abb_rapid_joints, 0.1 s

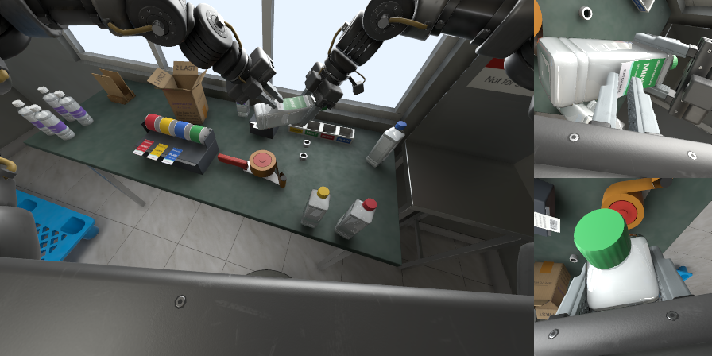R joints 109 22 -101 86 -60 27 57, 589 -67 1085, 1 45 -89, -96 -25 -14, 53. L joints 114 27 -103 107 -40 7 11, 561 11 1141, 27 -63 -73, 10 -74 67, 12. Torso joints 743. Base. Camera 122 5 1426, 56 4 -83, 6 -100 0
T_ROB_R: MoveAbsJ [108.7,21.9,-101.1,85.9,-60.3,26.9,56.8], vmax, fine, tool0;
T_ROB_R: g_MoveTo 53.4;
T_ROB_L: MoveAbsJ [114.5,27.1,-103.0,107.2,-40.1,6.7,10.9], vmax, fine, tool0;
T_ROB_L: g_MoveTo 12.2;
Set_torso [742.8];
Set_base [0.0,0.0,0.0];

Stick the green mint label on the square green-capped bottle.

T_ROB_R: MoveAbsJ [108.5,22.5,-100.7,86.1,-60.0,27.2,56.9], vmax, fine, tool0;
T_ROB_R: g_MoveTo 43.3;
T_ROB_L: MoveAbsJ [112.3,30.8,-102.1,109.5,-37.0,5.3,8.9], vmax, fine, tool0;
T_ROB_L: g_MoveTo 12.3;
Set_base [-0.2,0.0,0.0];
